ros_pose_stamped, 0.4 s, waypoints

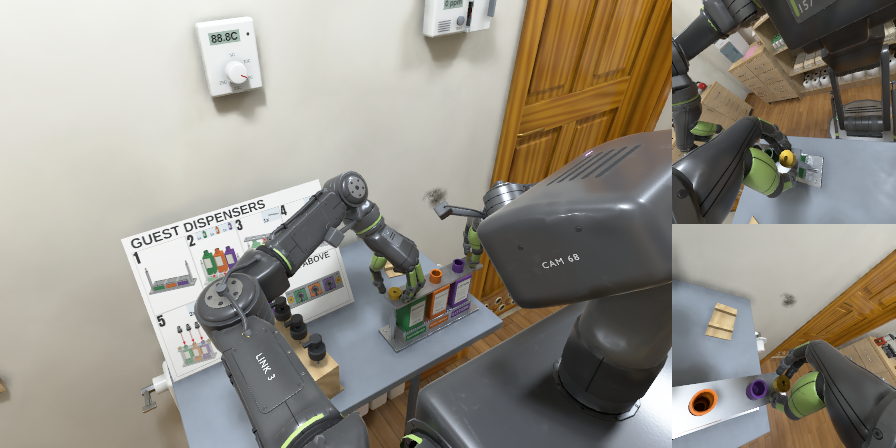R 405 -274 1043, 0 1 -100, 79 -61 -1, 26, tips 18 27 124, 24 66 124, 5 69 125, -9 40 59, -22 40 53. L 406 -68 1045, 0 1 -100, 79 62 0, 31, tips 16 -24 124, 23 -70 126, 6 -69 125, -10 -40 64, -21 -39 57. Base. Camera -63 295 1625, 73 -37 -58, -48 -87 -4
right_pose: {position: {x: 0.4051, y: -0.2736, z: 1.0428}, orientation: {x: -0.898, y: -0.441, z: 0.001, w: 0.004}}
right_gripper: {position: 0.0258}
right_thumb: {thumb_x: 0.0179, thumb_y: 0.0269, thumb_z: 0.1237}
right_index: {index_x: 0.0241, index_y: 0.0662, index_z: 0.1242}
right_middle: {middle_x: 0.0053, middle_y: 0.0693, middle_z: 0.1250}
right_ring: {ring_x: -0.0091, ring_y: 0.0396, ring_z: 0.0587}
right_little: {little_x: -0.0215, little_y: 0.0401, little_z: 0.0534}
left_pose: {position: {x: 0.4056, y: -0.0683, z: 1.0450}, orientation: {x: -0.437, y: -0.900, z: -0.002, w: 0.003}}
left_gripper: {position: 0.0306}
left_thumb: {thumb_x: 0.0160, thumb_y: -0.0239, thumb_z: 0.1239}
left_index: {index_x: 0.0234, index_y: -0.0698, index_z: 0.1256}
left_middle: {middle_x: 0.0060, middle_y: -0.0693, middle_z: 0.1252}
left_ring: {ring_x: -0.0096, ring_y: -0.0403, ring_z: 0.0643}
left_little: {little_x: -0.0215, little_y: -0.0392, little_z: 0.0572}
base: {forward: 0.0000, left: 0.0000, turn_left: 0.000}

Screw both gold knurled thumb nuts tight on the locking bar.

right_pose: {position: {x: 0.4062, y: -0.2718, z: 1.0415}, orientation: {x: -0.898, y: -0.441, z: 0.000, w: 0.004}}
right_gripper: {position: 0.0296}
right_thumb: {thumb_x: 0.0155, thumb_y: 0.0244, thumb_z: 0.1247}
right_index: {index_x: 0.0241, index_y: 0.0683, index_z: 0.1252}
right_middle: {middle_x: 0.0063, middle_y: 0.0693, middle_z: 0.1250}
right_ring: {ring_x: -0.0098, ring_y: 0.0396, ring_z: 0.0647}
right_little: {little_x: -0.0208, little_y: 0.0395, little_z: 0.0577}
left_pose: {position: {x: 0.4060, y: -0.0661, z: 1.0440}, orientation: {x: -0.436, y: -0.900, z: -0.002, w: 0.003}}
left_gripper: {position: 0.0305}
left_thumb: {thumb_x: 0.0154, thumb_y: -0.0239, thumb_z: 0.1239}
left_index: {index_x: 0.0238, index_y: -0.0701, index_z: 0.1251}
left_middle: {middle_x: 0.0062, middle_y: -0.0692, middle_z: 0.1249}
left_ring: {ring_x: -0.0097, ring_y: -0.0404, ring_z: 0.0650}
left_little: {little_x: -0.0215, little_y: -0.0391, little_z: 0.0596}
